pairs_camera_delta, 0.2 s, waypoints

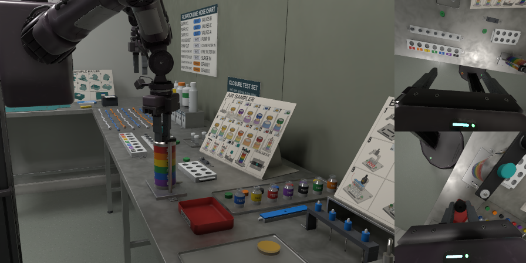R -99 14 1005, 0 97 23, 54 -19 82, 27. L -233 -249 1442, -1 97 23, 43 21 -88, 110. Base. Camera 454, 1 -97 -23

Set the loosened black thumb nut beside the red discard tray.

R: position x=-3 y=+27 z=-9 rotation rx=-0.1 ry=+8.3 rz=+2.1 grip=-10 | L: position x=+0 y=+0 z=+0 rotation rx=+0.0 ry=+0.0 rz=-0.1 | base forward=+0 left=+0 turn_left=+0.0
